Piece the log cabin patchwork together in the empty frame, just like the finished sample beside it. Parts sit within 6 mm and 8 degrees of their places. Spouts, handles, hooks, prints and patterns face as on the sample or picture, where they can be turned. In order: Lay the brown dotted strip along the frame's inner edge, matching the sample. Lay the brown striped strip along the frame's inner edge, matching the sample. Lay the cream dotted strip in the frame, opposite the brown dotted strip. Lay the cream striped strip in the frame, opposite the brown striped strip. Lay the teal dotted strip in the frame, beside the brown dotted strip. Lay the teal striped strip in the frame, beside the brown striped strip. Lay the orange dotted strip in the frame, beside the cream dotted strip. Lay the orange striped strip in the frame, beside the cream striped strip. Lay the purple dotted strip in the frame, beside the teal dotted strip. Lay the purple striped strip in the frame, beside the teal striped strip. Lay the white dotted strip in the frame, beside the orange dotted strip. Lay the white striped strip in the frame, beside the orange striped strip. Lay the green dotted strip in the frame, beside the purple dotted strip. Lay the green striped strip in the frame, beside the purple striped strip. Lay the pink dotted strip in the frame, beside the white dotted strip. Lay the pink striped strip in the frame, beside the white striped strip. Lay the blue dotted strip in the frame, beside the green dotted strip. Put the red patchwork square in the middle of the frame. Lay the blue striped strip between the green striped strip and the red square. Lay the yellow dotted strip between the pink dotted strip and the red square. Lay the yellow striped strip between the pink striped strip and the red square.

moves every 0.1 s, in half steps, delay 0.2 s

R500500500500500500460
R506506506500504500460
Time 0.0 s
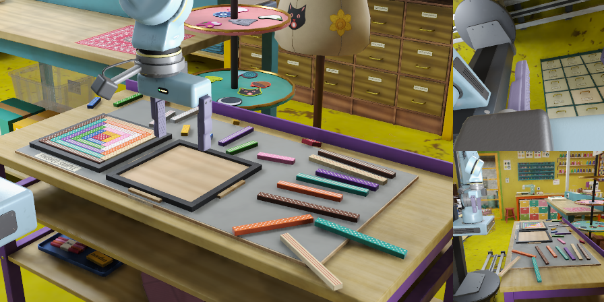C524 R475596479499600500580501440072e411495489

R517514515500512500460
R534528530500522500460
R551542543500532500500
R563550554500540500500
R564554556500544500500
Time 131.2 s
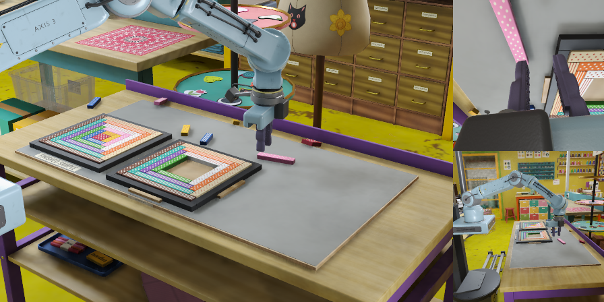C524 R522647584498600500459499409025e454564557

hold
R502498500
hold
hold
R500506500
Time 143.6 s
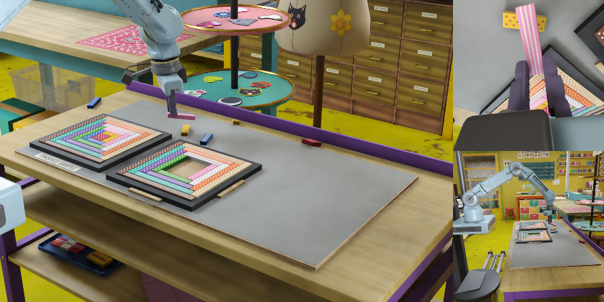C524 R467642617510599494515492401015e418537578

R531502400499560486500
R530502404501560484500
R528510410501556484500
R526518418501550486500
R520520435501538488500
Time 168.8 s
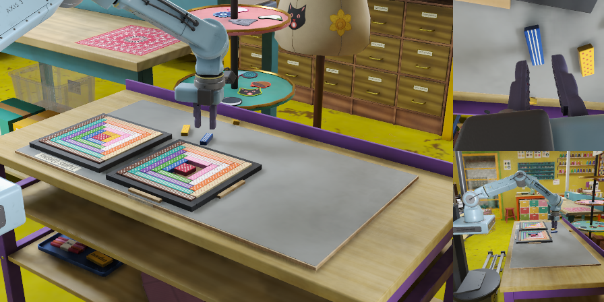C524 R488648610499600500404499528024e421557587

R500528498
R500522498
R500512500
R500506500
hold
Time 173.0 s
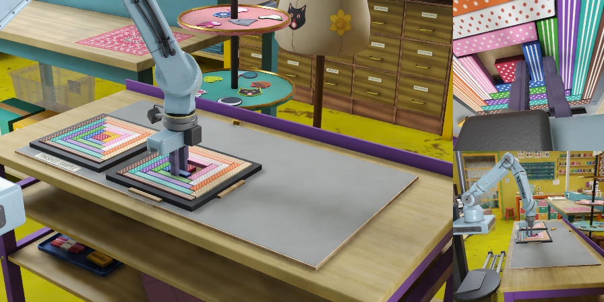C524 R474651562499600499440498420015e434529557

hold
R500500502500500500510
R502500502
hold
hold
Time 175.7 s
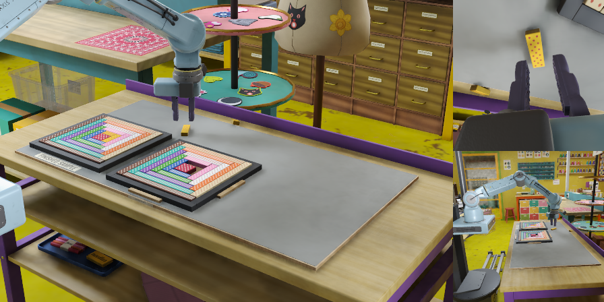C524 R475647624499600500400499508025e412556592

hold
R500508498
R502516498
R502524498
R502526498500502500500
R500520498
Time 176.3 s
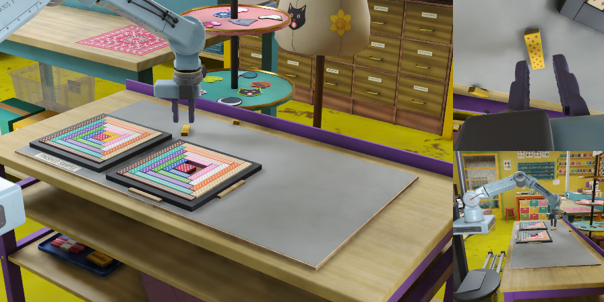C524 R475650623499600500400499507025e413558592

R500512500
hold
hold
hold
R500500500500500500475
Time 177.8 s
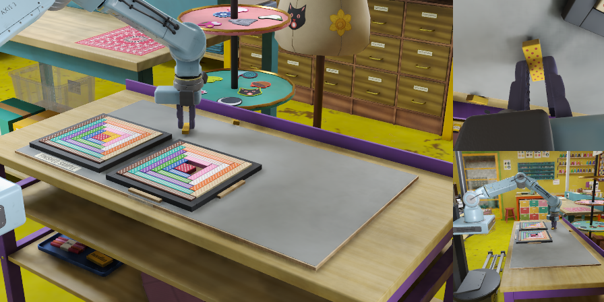C524 R475650623499600500400499508015e413557592

R507470448500516500500
R509470424500520500500
R512480405500524500500
R515494399500528500500
R515500393500530500500
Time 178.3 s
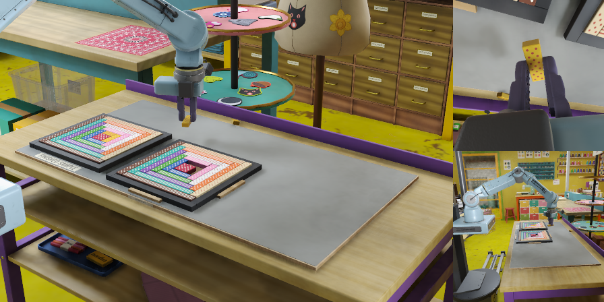C524 R477642607499600500403499523015e413546587

R513500395498530500500
R515502395498530500500
R515506399500528502500
R512514407500526502500
R511520419500522500500
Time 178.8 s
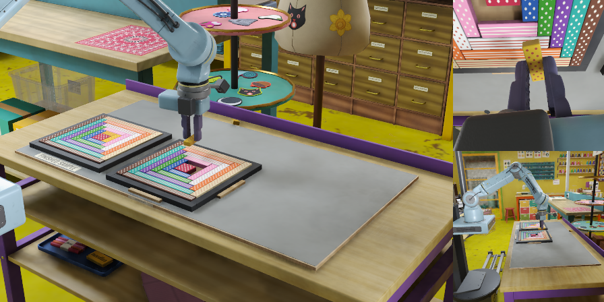C524 R482643578499600500413499549015e419540579

R508520440500516500500
R505516462500510500500
R501508482
hold
hold
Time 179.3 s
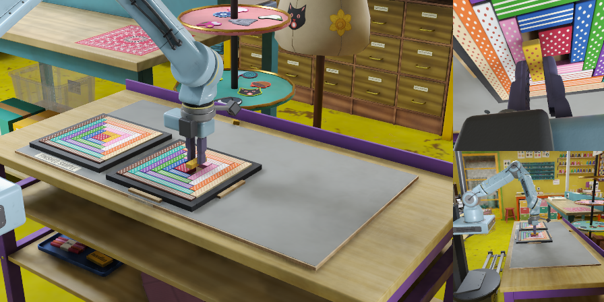C524 R483647563499600500420499561015e426540575

hold
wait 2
R500508502
R500516502
R500516502
R500512500
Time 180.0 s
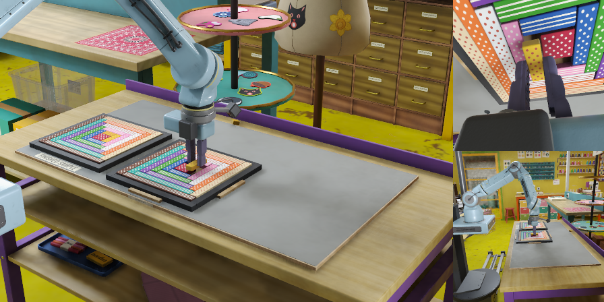C524 R483649564499600500420499560015e426541575

R502510498
R504506498
hold
R500500498500502498500
hold
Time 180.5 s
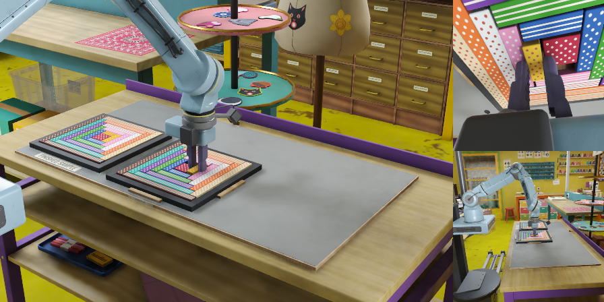C524 R484651564499600500420499561015e427543576

R500500500500500500500
R502500500
hold
R502500500500500500510
hold
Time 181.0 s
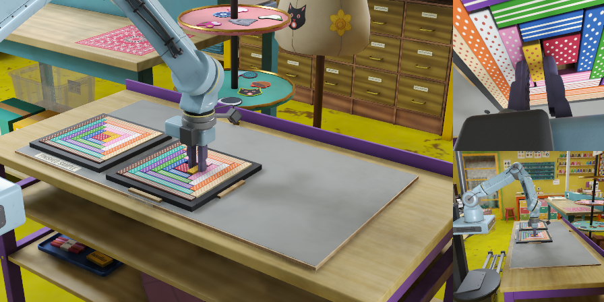C524 R484651564499600500421499561015e427543576

R500502498
hold
R500500500
hold
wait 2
R500484500500500500516
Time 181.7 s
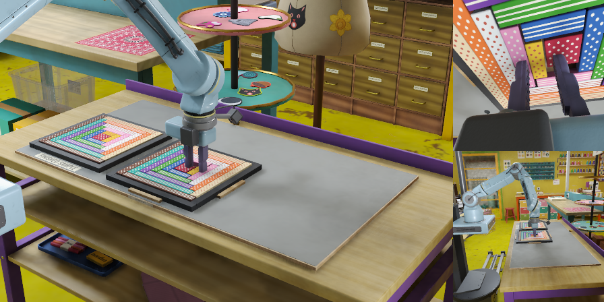C524 R484651563499600500421499561025e427543575

R500472500500498500500
R497476508500486498500
R497488516498468498500
R494490528496446496500
R493490538496426496500
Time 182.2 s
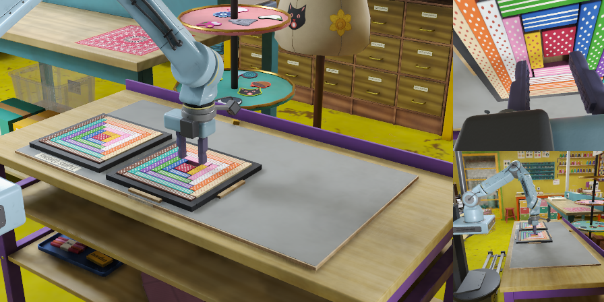C524 R484646565500600500414500551041e425539575

R493490544494416496500
R493494542494416496500
R493496546492414495500
R493498544492414495500
R493500544490414497500
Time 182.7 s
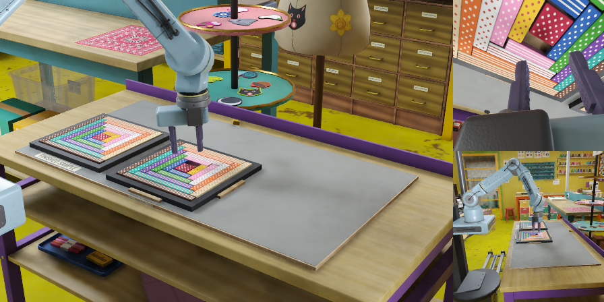C524 R482644576505600497403505476041e422535573

R493498544488412497500
R491498546488414497500
R491498544488416499500
R493498542488416499500
R493498544486416499500
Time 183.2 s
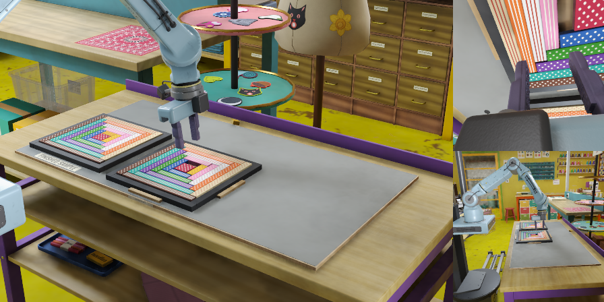C524 R479644588511599494453500412041e421534574

R493498544484416499500
R491498544484414501500
R491498544482414501500
R493498544482416501500
R491498544482416501500
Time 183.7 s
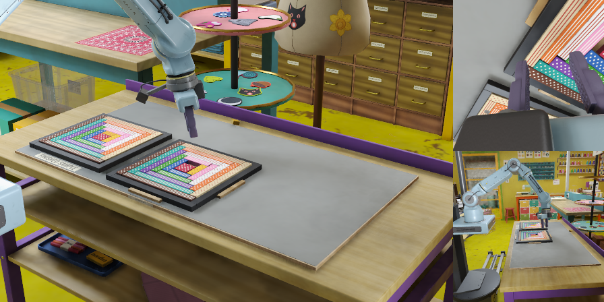C524 R477643600517598491533486407041e420535575

R493498542480416503500
R491500544478416503500
R493500544478418503500
R491498544478418505500
R493498544476416504500
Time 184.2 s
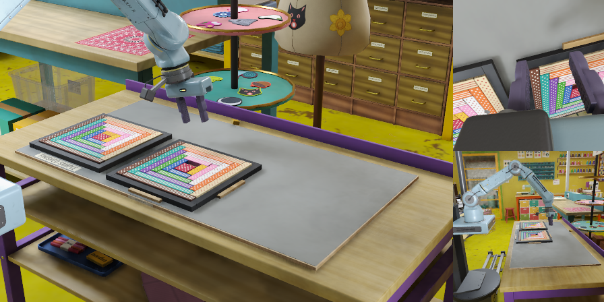C524 R475643612523597488589475463041e420538577

R493498542476418504500
R491498544474418504500
R493498544474418506500
R491498544472416506500
R493498542472418506500
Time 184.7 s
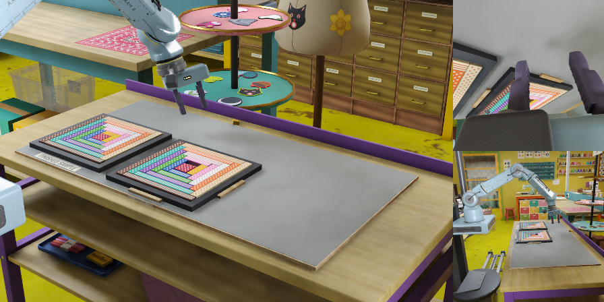C524 R473642625528595485588481544041e421543580

R491498544469418508500
R493500544469420508500
R493498544469420508500
R491496544467420510500
R491496540469426508500
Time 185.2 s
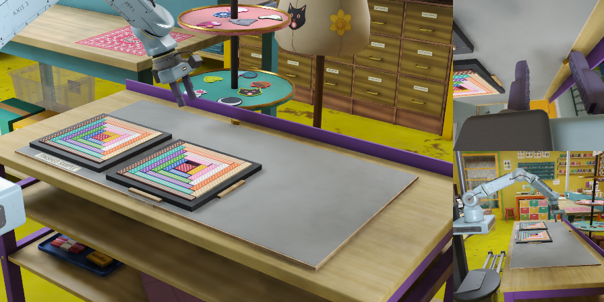C524 R471642636534592483531506595041e421550584

R494498532476442506500
R497500520484462505500
R499500510492482503500
hold
hold
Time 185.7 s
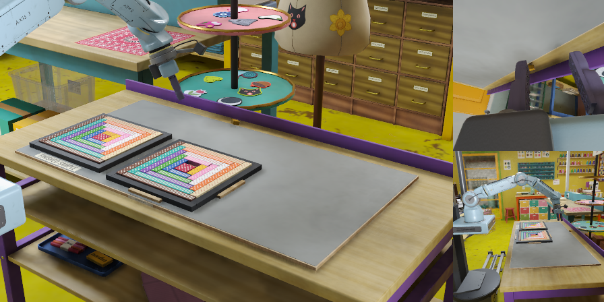C524 R469641644537591481484526595041e420556588

hold
B500495500
B500484500
B500469500
B500457500
B500451500
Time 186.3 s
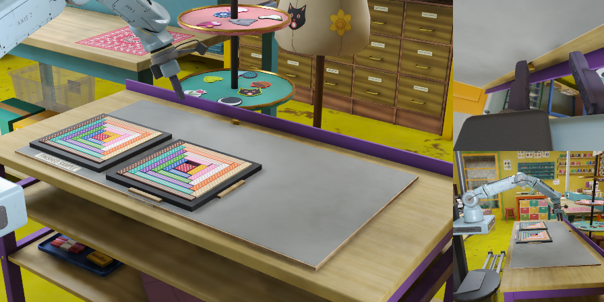C524 R473641641537591481484526595041e425557584

B500451500
R500500500 B500459500
B500472500
B500488500
hold
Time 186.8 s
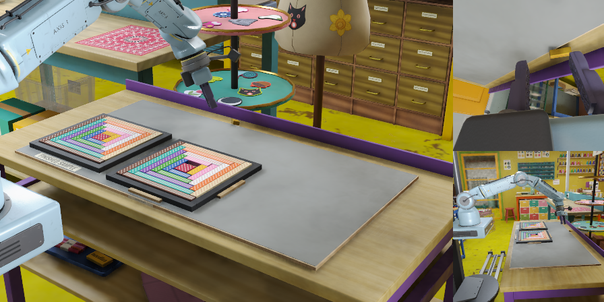C524 R493641626537591481484526595041e444557570

hold
hold
hold
hold
R507504511
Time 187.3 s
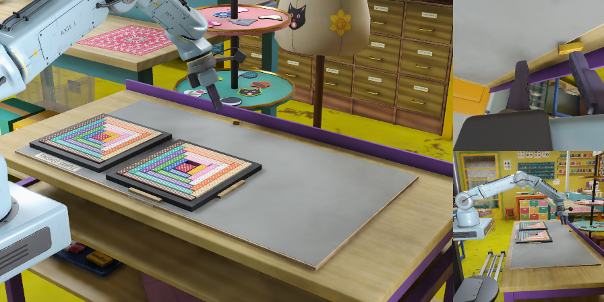C524 R494641625537591481484526595041e444557570

R515508521
R524514532
R530514538
R528516536
R520512527
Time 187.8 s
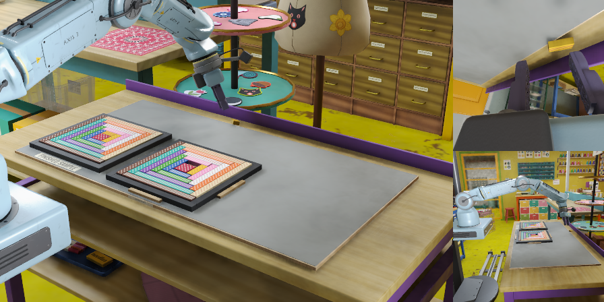C524 R499644632536591481485526595041e445569573

R511506515500498498500
hold
hold
hold
hold
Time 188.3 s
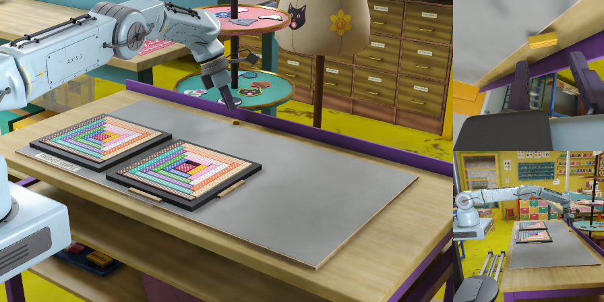C524 R501646636537591481484526595041e445580575

hold
R500500502
hold
R500500502
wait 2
R500502500
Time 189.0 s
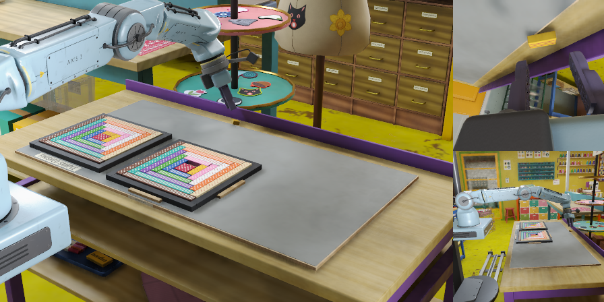C524 R501645636537591481484526595041e445581575

R504510498
R508518497
R514526493
R514528493
R508524495
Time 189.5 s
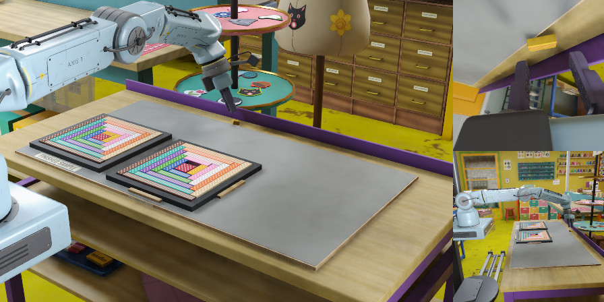C524 R503648635537591481484526595041e446585575

R502516498
hold
hold
R500500500500502500500
hold
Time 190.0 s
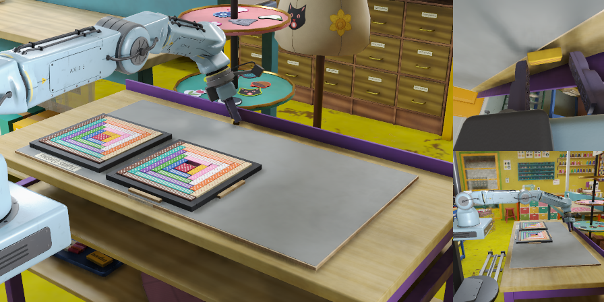C524 R504653634537591481484526595041e446587575

hold
R500498500500500500460
hold
hold
hold
hold
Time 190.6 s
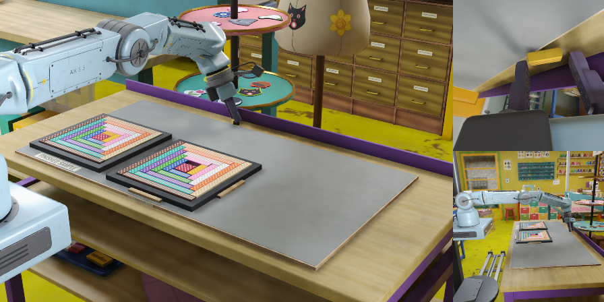C524 R504653634537591481485526595041e446588575

hold
hold
hold
R500498500
R500480500
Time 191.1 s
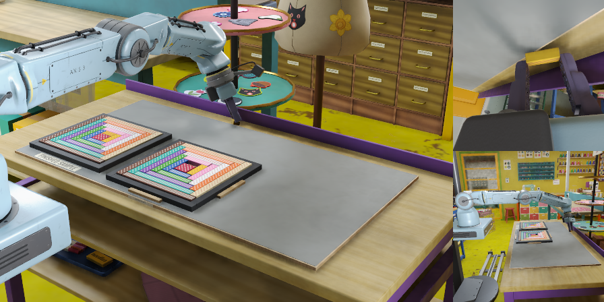C524 R504653634537591481485526595032e446588575

R500464498
R495464488502512502500
R488474475506528504500
R479476457510550505500
R472476440514568505500
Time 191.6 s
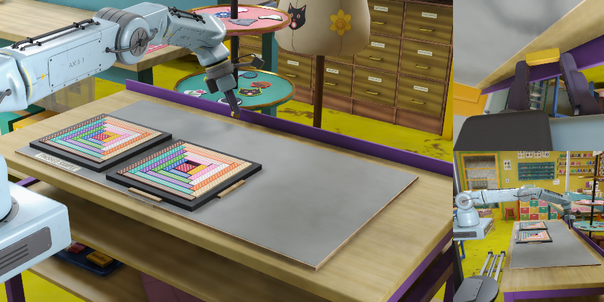C524 R503646633535591480491525596032e447578573

R469486430512578505500
R467496430508582505500
R465500428504584504500
R467500428500584502500
R467500428496584500500
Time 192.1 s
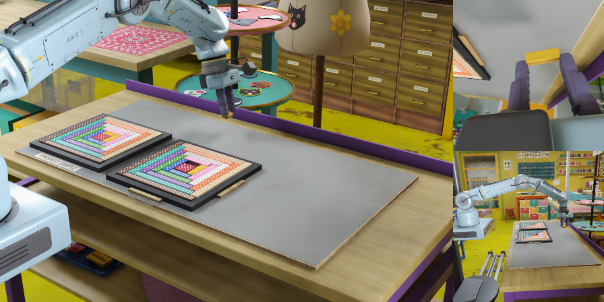C524 R495643615515595471554517583032e450557566

R465502430490584497500
R465500430486582497500
R467502430482582495500
R467502428478582493500
R467506430474578492500
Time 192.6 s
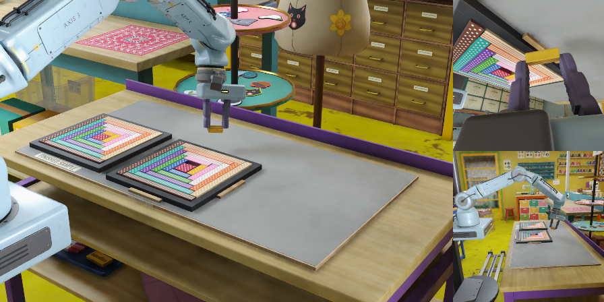C524 R486642595490592462597518518032e451548561

R467512430472574492500
R470518436470570492500
R477518450474552492500
R486514469482532495500
R493506486490516497500
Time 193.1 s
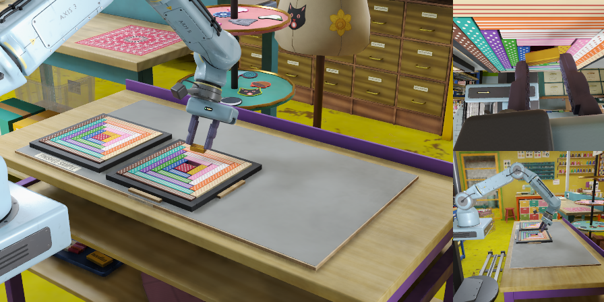C524 R477645577468583455585505448032e450546560

hold
R500502500500500500500
R500500500
R500500500
R500506500502502500500
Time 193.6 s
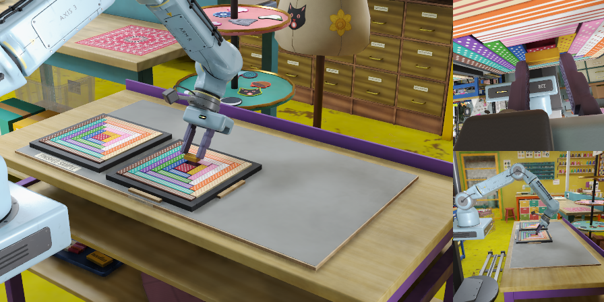C524 R476646574465581454579500439032e450546560

R500514500
R502514500502502500500
R502508502
R502506502
R500506502
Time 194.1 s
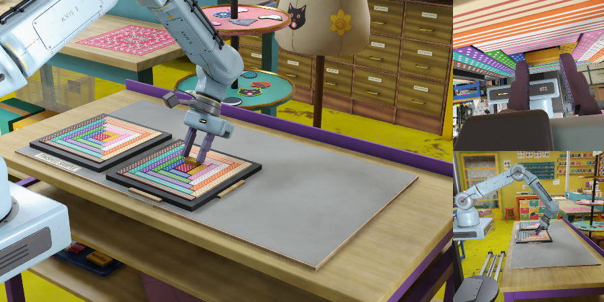C524 R476649574464582455579501438032e451548560

hold
hold
hold
R500500502500500500510
hold
R498500502
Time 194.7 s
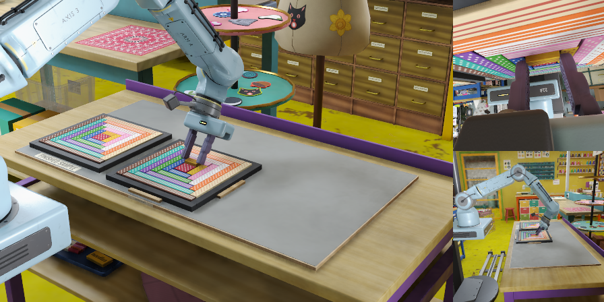C524 R476650574464582455579501438032e452548560

hold
hold
hold
hold
hold
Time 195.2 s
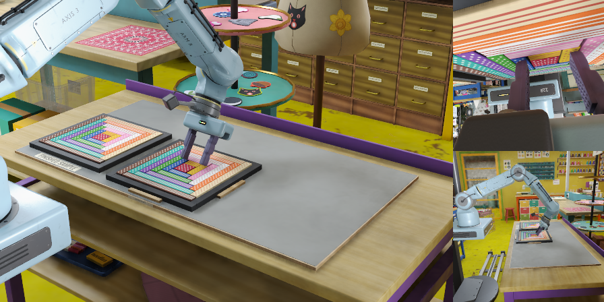C524 R476650574464582455579501438042e451548560

R500484500500500500530
R500470500
R496470494504500496500
R489476487509500493500
R481468481517500487500
R476458474523500483500
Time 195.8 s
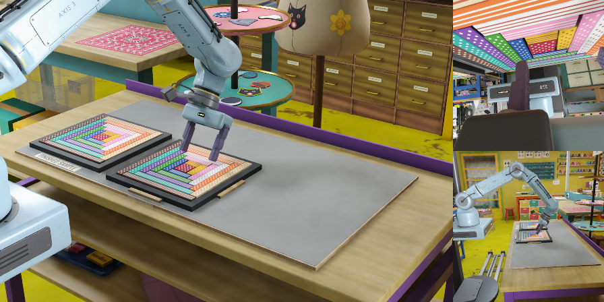C524 R475644573466584458579501438072e449541558

R470450470525500480500
R470448470526500478500
R470448470525500480500
R470450468525500480500
R470452468525500480500
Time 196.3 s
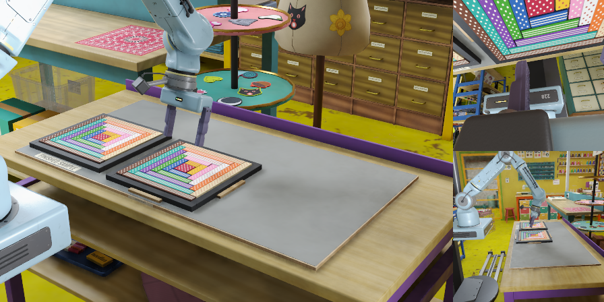C524 R467631565483596480579501438072e437516543

R472454472523500480500
R479464479517500485500
R487476487511500491500
R494490494506500496500
hold
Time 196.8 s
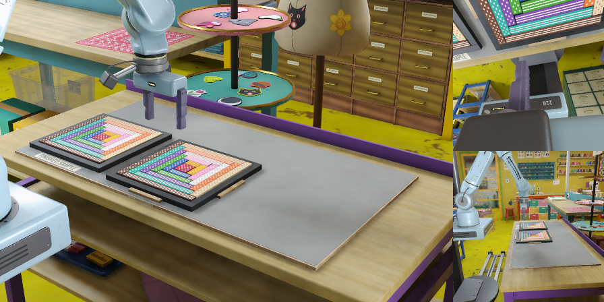C524 R460620558499600498579500438072e426502528

hold
hold
hold
hold
hold
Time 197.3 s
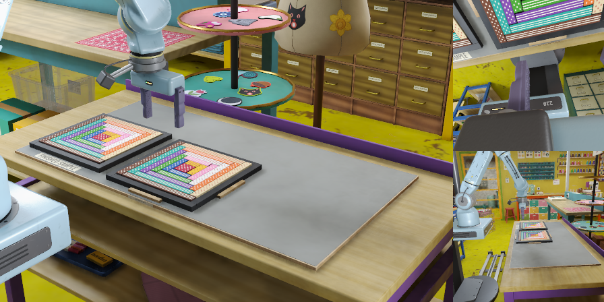C524 R460620558499600500579501438072e426501527

hold
hold
hold
hold
hold
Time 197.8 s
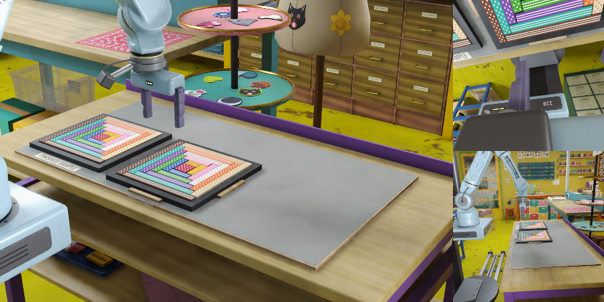C524 R460620558499600500579501438072e426501528

done
